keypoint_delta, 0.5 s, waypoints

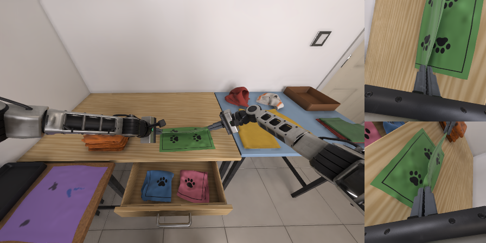R 149 451 451, -80 58 16, -48 -77 42, 2. L -115 448 421, 30 74 60, 1 62 -78, 2. Base. Head 0 42. Camera 1328, 0 67 74, 100 0 0

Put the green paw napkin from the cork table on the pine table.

R501524483506508480506515472 L505536458500488517500491508 B500500500 E500500
